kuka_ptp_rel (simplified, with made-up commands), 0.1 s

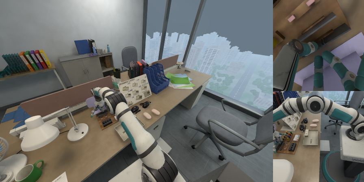R joints -9 58 58 0 63 5, 760 110 815, 2 0 -100, 100 6 2, 15, tips 0 -16 147, 113 -36 129, 9 13 147, -9 13 147, -107 -35 134. Torso joints 589. Base. Camera 18 142 1550, 68 -42 -60, -52 -85 0

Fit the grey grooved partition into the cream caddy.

PTP_REL {A1 0.04, A2 0.20, A3 0.01, A4 0.00, A5 -0.21, A6 -0.04}
GRIP(15.1)
